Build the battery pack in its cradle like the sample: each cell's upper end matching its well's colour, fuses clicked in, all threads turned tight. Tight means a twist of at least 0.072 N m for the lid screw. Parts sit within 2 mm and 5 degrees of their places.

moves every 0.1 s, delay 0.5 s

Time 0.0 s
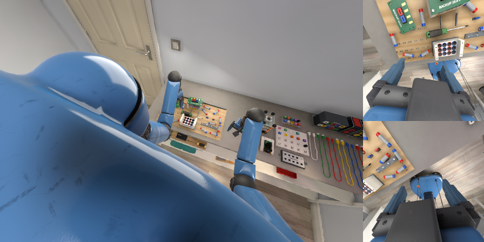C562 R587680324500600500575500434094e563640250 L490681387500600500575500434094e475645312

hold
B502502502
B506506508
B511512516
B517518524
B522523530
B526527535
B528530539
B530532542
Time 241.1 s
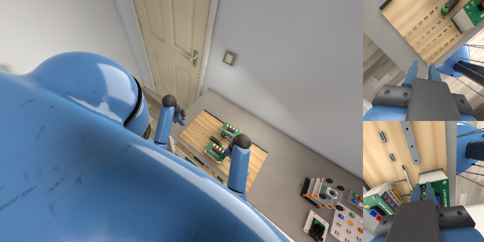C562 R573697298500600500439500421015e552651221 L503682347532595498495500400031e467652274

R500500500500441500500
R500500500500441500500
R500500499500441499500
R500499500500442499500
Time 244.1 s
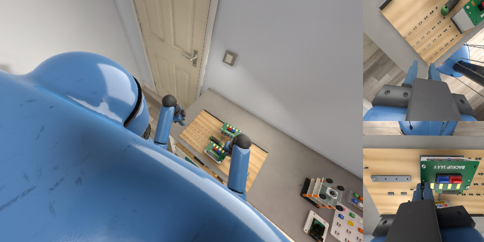C562 R573697298500600500419500559007e552651221 L503682347532595498495500400031e467652274

R500499500500558500500
R500499500500559500500
R500499500500559500500
R500499500500558500500
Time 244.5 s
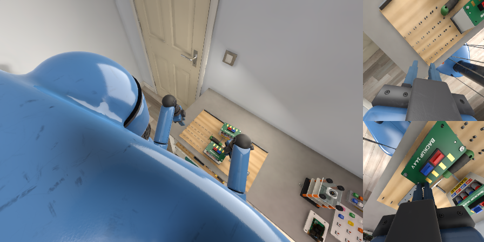C562 R573697298500600500495500600007e552650221 L503682347532595498495500400031e467652274

R500499500501559500500
R500499500501559500500
R500499500500559500500
R500499500500558500500
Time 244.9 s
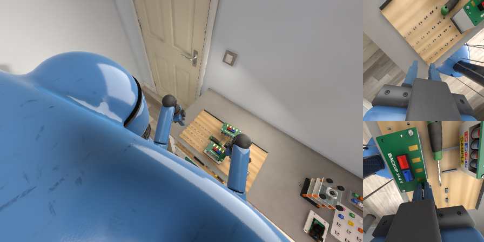C562 R573697298500600500575500566007e552650222 L503682347532595498495500400031e467652274

R500499500500559500500
R500499500500559500500
R500499500500559500500
R500499500500558500500
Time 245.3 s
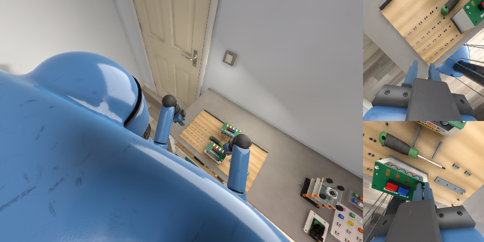C562 R573697298500600500599500483007e552651221 L503682347532595498495500400031e467652274

R500499500500558500500
R500499500500559500500
R500499500500559500500
R500499500500559500500
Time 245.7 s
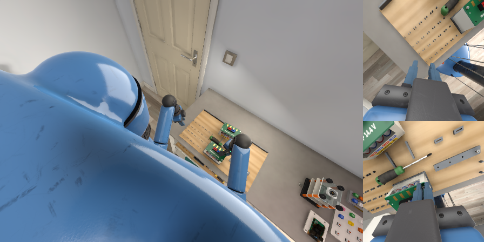C562 R573697298500600500548500412007e552650222 L503682347532595498495500400031e467652274

R500499500500559500500
R500499500500558500500
R500499500500555500510
R500499500500534500507
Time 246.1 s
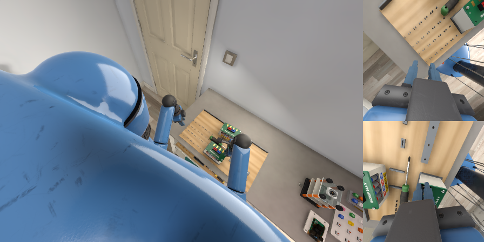C562 R573697298500600500462500407007e552650222 L503682347532595498495500400031e467652274

R500499500500512500500
hold
hold
hold
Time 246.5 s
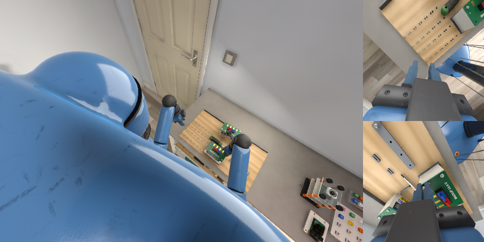C562 R573697298500600500404500472007e552650222 L503682347532595498495500400031e467652274

hold
hold
R500500499500475500500
R500500499500450500500
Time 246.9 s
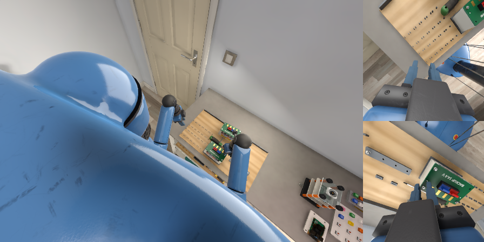C562 R573697298500600500400500502015e553650222 L503682347532595498495500400031e467652274

R500500500500442500500
R500499500500441500500
R500499500500441500500
R499500500500442500500
R499500500500441500500
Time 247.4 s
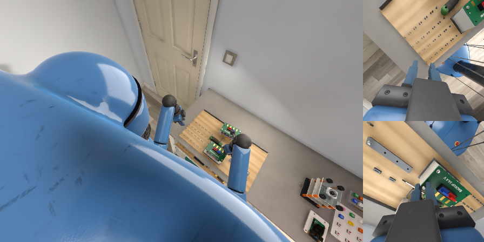C562 R573697298500600500403500476014e552650222 L503682347532595498495500400031e467652274

R500500500500441500500
R500500500500442500500
R500500500500442500500
R500500500500441500500
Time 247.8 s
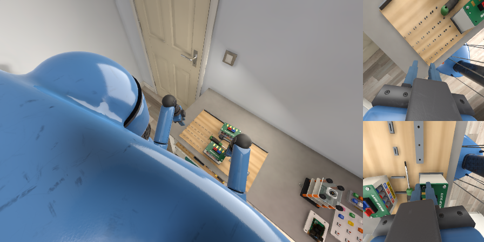C562 R573697298500600500458500409014e552650222 L503682347532595498495500400031e467652274

R500499500500441500500
R500499499500441500500
R500500499500441500500
R500500500500441500500
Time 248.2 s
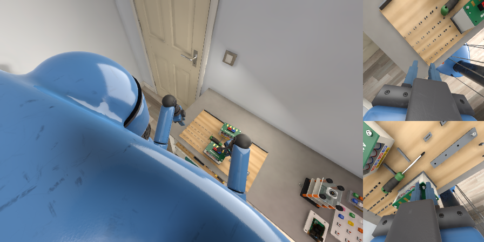C562 R573697298500600500544500410014e552650222 L503682347532595498495500400031e467652274

R500500500500441500500
R500500500500442500500
R500500500500442499500
R500499500500441499500
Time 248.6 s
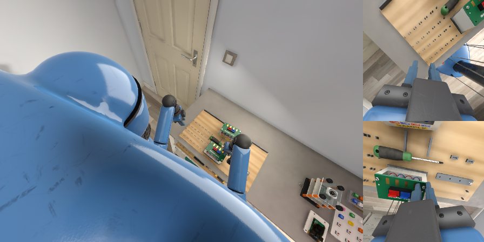C562 R573697298500600500598500479014e552651221 L503682347532595498495500400031e467652274

R500499500500441500500
R500500500500441500500
R500500500500441500500
R500500500500442500500
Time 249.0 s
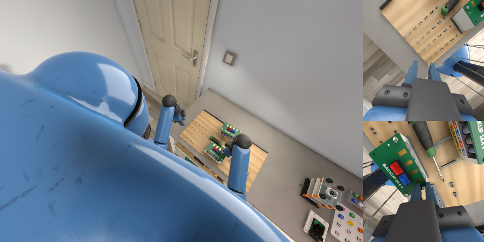C562 R573697298500600500578500563014e552651221 L503682347532595498495500400031e467652274

R500499500500442500500
R500500500500441500500
R500500500500445500485
R500500500500466500500
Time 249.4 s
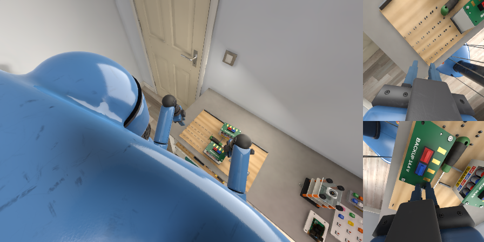C562 R573697298500600500499500600014e552651221 L503682347532595498495500400031e467652274

R500499500500488500500
hold
hold
hold
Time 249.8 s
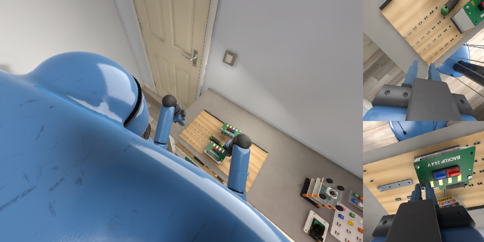C562 R573697298500600500422500563014e552650222 L503682347532595498495500400031e467652274

hold
hold
R500500500500525499500
R500500500500550499500
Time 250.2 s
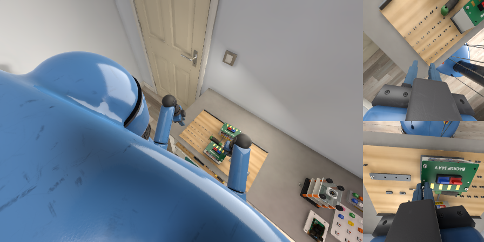C562 R573697298500600500411500546007e552650222 L503682347532595498495500400031e467652274

R500500499500558500500
R500500500500558500500
R500500500500558500500
R500500500501559500500
R500500500500559500500
R500500500500558500500
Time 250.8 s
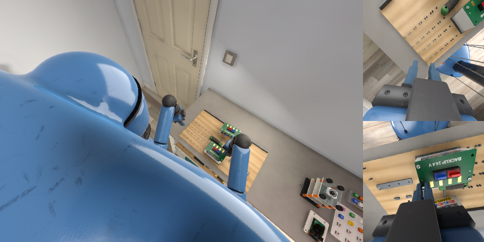C562 R573697298500600500434500575007e552650222 L503682347532595498495500400031e467652274

R500500500500558500500
R500500500500559500500
R500500500500559500500
R500500500500559500500
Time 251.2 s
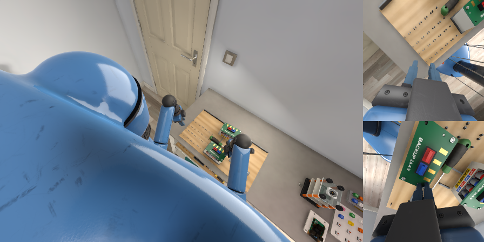C562 R573697298500600500517500598007e552651221 L503682347532595498495500400031e467652274

R500500500500559500500
R500500500501559500500
R500500500501558500500
R500500500500558500500
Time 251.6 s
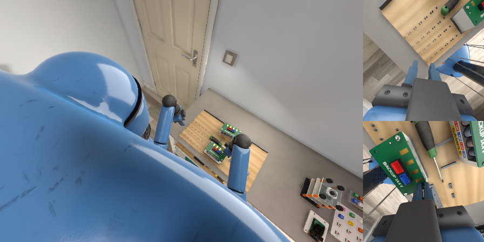C562 R573697298500600500588500548007e552650222 L503682347532595498495500400031e467652274

R500500500500559500500
R500500500500559500500
R500500500500559500500
R500500500501559500500
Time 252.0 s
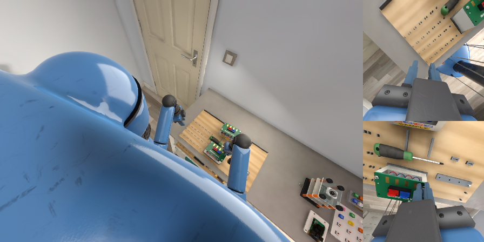C562 R573697298500600500592500461007e552651221 L503682347532595498495500400031e467652274

R500500500501558500500
R500500500500559500500
R500500500500559500500
R500500500501559500500
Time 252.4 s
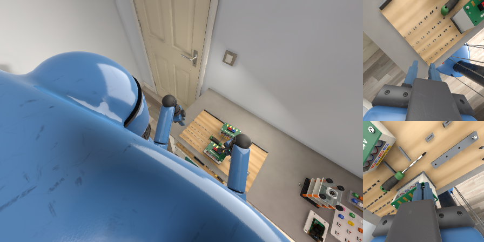C562 R573697298500600500528500404007e552650222 L503682347532595498495500400031e467652274

R500500500501559500500
R500500500500554500510
R500500500500533500508
R500500500500512500500
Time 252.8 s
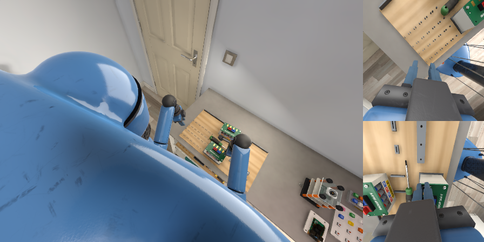C562 R573697298500600500442500418007e552650222 L503682347532595498495500400031e467652274

hold
hold
hold
R500500499
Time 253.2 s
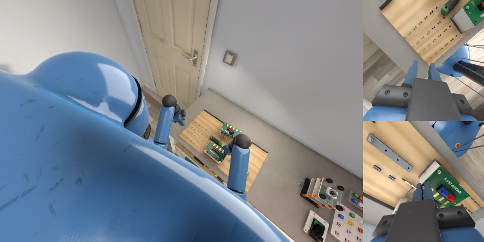C562 R573697298500600500400500491007e552650222 L503682347532595498495500400031e467652274

hold
hold
hold
R500500500500475500500
R500500500500450500500
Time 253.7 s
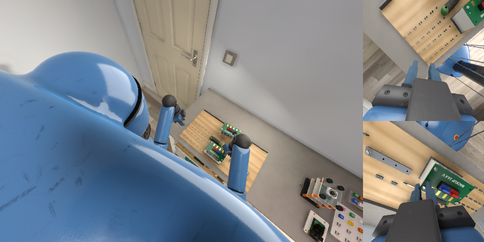C562 R573697298500600500400500502015e552650222 L503682347532595498495500400031e467652274

R499500500500442500500
R499500500500442500500
R500499500500441500500
R500499500500441500500
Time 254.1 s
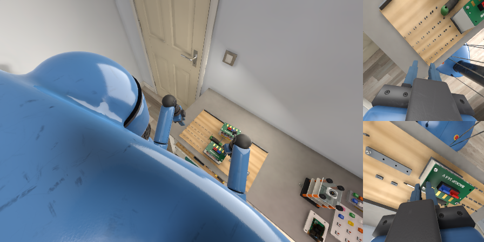C562 R573697298500600500400500496015e552651221 L503682347532595498495500400031e467652274

R500500500500442500500
R500500500500442500500
R500500500500441500500
R500500500500441500500
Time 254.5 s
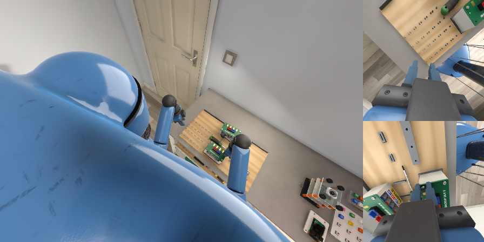C562 R573697298500600500439500421015e552651221 L503682347532595498495500400031e467652274

R500500500500441500500
R500499500500442500500
R500499500500442499500
R500500500500441499500
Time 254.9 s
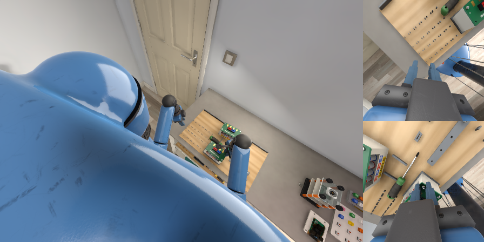C562 R573697298500600500523500403015e552651221 L503682347532595498495500400031e467652274

R500500500500441500500
R500500500500441500500
R500500500500441500500
R500500499500441500500
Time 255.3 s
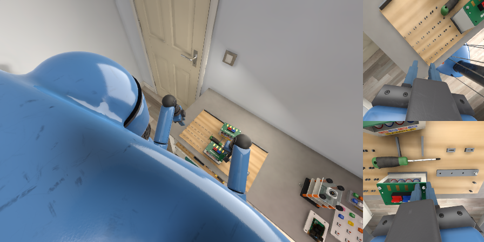C562 R573697298500600501590500457015e552651221 L503682347532595498495500400031e467652274

R500499500500442499500
R500500500500442499500
R500500500500441500500
R500500500500441500500
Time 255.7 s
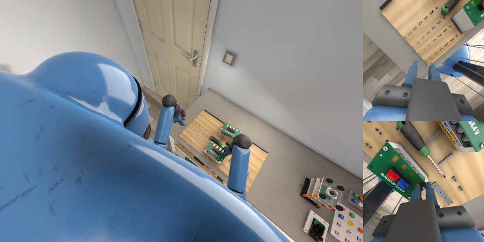C562 R573697298500600501590500544015e552651221 L503682347532595498495500400031e467652274

R500500500500441500500
R500500500500441500500
R500499499500442500500
R500499499500446500485
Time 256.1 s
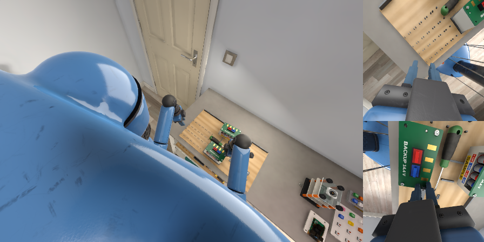C562 R573697298500600500522500597015e552651221 L503682347532595498495500400031e467652274

R500500500500466500500
R500500500500488500500
hold
hold
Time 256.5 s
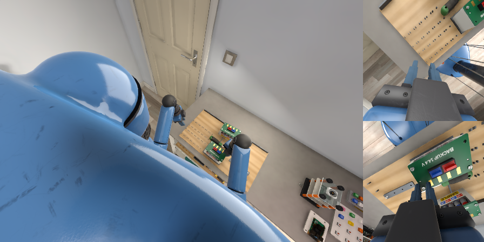C562 R573697298500600500438500578015e552650222 L503682347532595498495500400031e467652274

hold
R500500500500525500500
R500500500500550499500
R500500500500558499500
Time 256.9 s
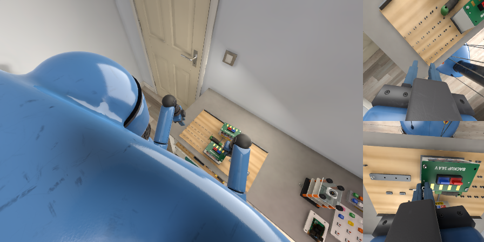C562 R573697298500600500411500546008e552650222 L503682347532595498495500400031e467652274

R500500500500558500500
R500500500500558500500
R500500500500558500500
R500500500500559500500
R500500500500559500500
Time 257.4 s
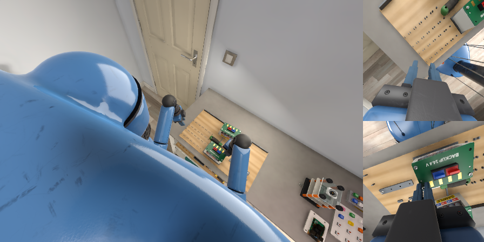C562 R573697298500600500443500582008e552650222 L503682347532595498495500400031e467652274

R500500500501559500500
R500500500501559500500
R500500499500559500500
R500499499500558500500
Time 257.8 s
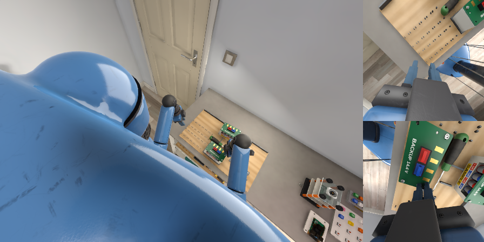C562 R573697298500600500528500596008e552650222 L503682347532595498495500400031e467652274

R500499499500558500500
R500499500500559500500
R500499500500559500500
R500499500500559500500
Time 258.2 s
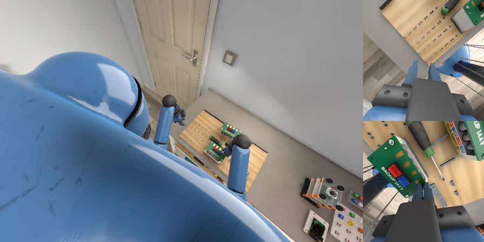C562 R573697298500600500593500538008e552651221 L503682347532595498495500400031e467652274

R500499500500559500500
R500499500501559500500
R500499500501559500500
R500499500501558500500
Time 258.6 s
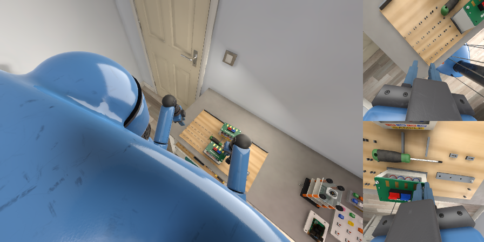C562 R573697298501600500588500452008e552651221 L503682347532595498495500400031e467652274

R500499500501558500500
R500499500501558500500
R500499500500559500500
R500499500500559500500
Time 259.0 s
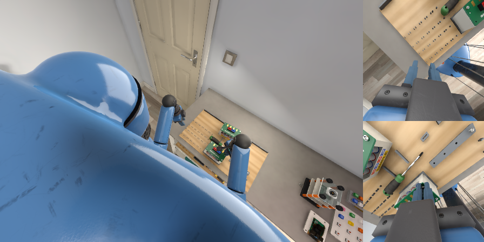C562 R573697298501600500517500401008e552651221 L503682347532595498495500400031e467652274

R500499500501559500500
R500499500501555500510
R500499500500534500507
R500499500500512500500
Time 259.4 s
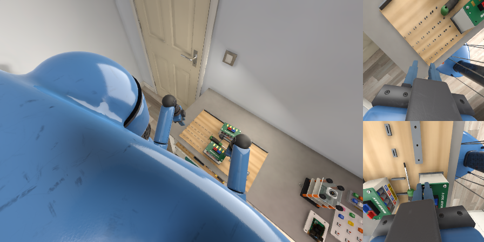C562 R573697298500600500434500425008e552651221 L503682347532595498495500400031e467652274

hold
hold
hold
hold
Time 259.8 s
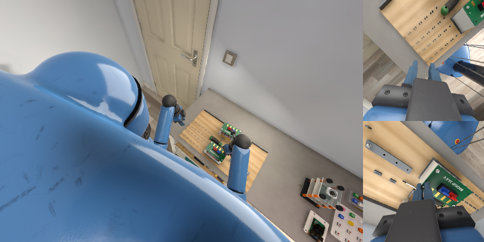C562 R573697298500600500400500497008e552651221 L503682347532595498495500400031e467652274

hold
R500500500500475500500
R500500500500450500500
R500500500500442500500
R499500500500442500500
R499500499500441500500
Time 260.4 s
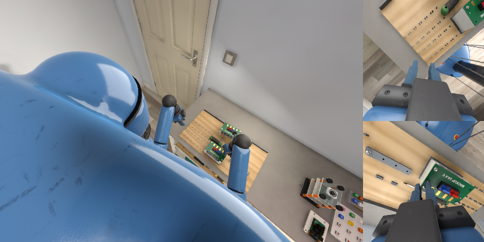C562 R573697298500600500400500502015e552651221 L503682347532595498495500400031e467652274

R500499499500441500500
R500499500500442500500
R500500501500442500500
R500500500500441500500
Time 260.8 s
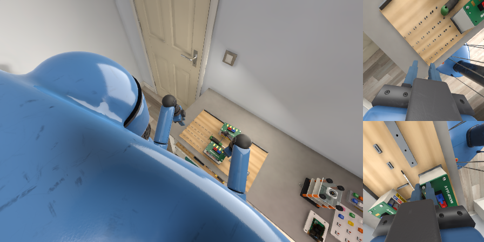C562 R573697298500600500423500437015e552651221 L503682347532595498495500400031e467652274

R500500500500441500500
R500500500500441500500
R500499500500441500500
R500499500500441499500
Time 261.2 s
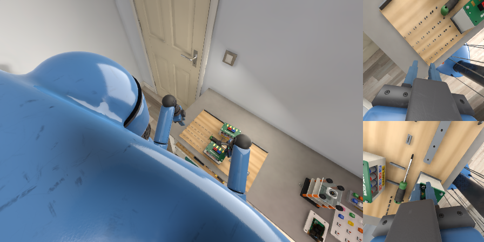C562 R573697298500600500501500400015e552651221 L503682347532595498495500400031e467652274

R500500500500441499500
R500500499500442500500
R500500499500442500500
R500500500500441500500
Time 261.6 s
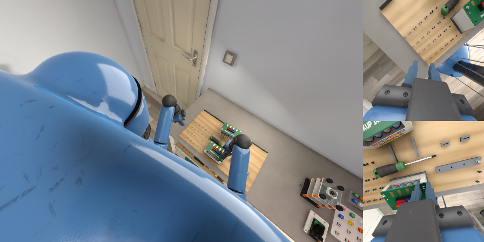C562 R573697298500600500579501438015e552651221 L503682347532595498495500400031e467652274

R500500500500441500500
R500499500500441500500
R500499500500442500500
R500500500500442499500
